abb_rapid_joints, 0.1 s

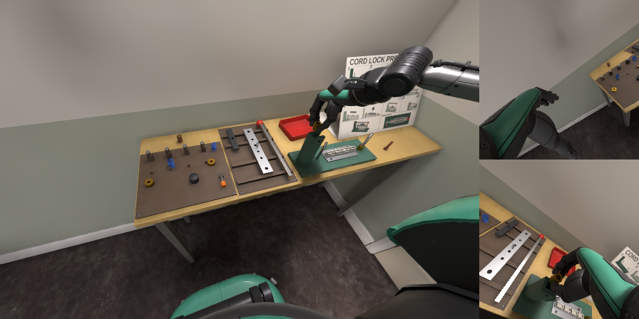R joints 54 102 -48 127 73 -53 41, 448 -378 170, 1 1 -100, 100 -7 1, 13, tips 15 32 124, 24 60 126, 6 60 125, -10 42 58, -22 41 52. L joints 94 101 -41 129 101 -91 32, 351 349 370, 0 0 -100, -100 0 0, 96, tips 15 12 123, 21 -106 124, 4 -106 125, -13 -107 122, -28 -104 102. Torso joints 222. Base. Head -18 42. Camera 143 -26 481, 60 -23 -77, -31 -95 5
T_ROB_R: MoveAbsJ [54.4,102.2,-47.5,126.7,72.8,-53.2,40.8], vmax, fine, tool0;
T_ROB_R: g_MoveTo 12.8;
T_ROB_R: Set_thumb [14.8,32.1,124.3];
T_ROB_R: Set_index [23.9,60.1,125.9];
T_ROB_R: Set_middle [5.7,59.7,125.2];
T_ROB_R: Set_ring [-10.0,41.9,57.7];
T_ROB_R: Set_little [-21.8,40.6,52.4];
T_ROB_L: MoveAbsJ [93.8,100.8,-41.1,129.0,100.6,-91.3,31.6], vmax, fine, tool0;
T_ROB_L: g_MoveTo 96.0;
T_ROB_L: Set_thumb [15.1,12.0,123.1];
T_ROB_L: Set_index [21.1,-105.7,124.2];
T_ROB_L: Set_middle [4.0,-106.2,125.3];
T_ROB_L: Set_ring [-12.5,-106.9,121.5];
T_ROB_L: Set_little [-28.1,-104.4,102.2];
Set_torso [221.9];
Set_base [0.0,0.0,0.0];
Set_head [-18.0,42.1];

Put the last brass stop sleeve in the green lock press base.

T_ROB_R: MoveAbsJ [54.4,108.8,-53.0,122.4,81.1,-43.7,28.5], vmax, fine, tool0;
T_ROB_R: g_MoveTo 0.0;
T_ROB_R: Set_thumb [16.0,39.6,122.4];
T_ROB_R: Set_index [22.8,54.9,124.4];
T_ROB_R: Set_middle [5.7,57.7,124.5];
T_ROB_R: Set_ring [-10.2,42.3,58.1];
T_ROB_R: Set_little [-21.5,40.6,52.3];
T_ROB_L: MoveAbsJ [93.9,100.6,-40.9,128.9,100.6,-91.5,31.7], vmax, fine, tool0;
Set_base [0.2,0.0,0.0];
